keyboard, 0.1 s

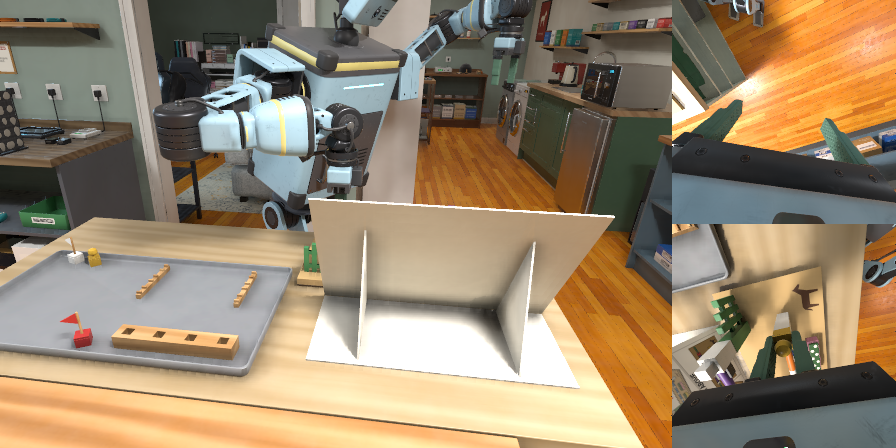R 15 362 882, 0 100 0, 12 0 99, 22. L 525 109 1402, 0 100 0, 68 0 73, 110. Base. Camera 1339, 0 40 92, 100 -1 0

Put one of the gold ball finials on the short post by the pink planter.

R> x22
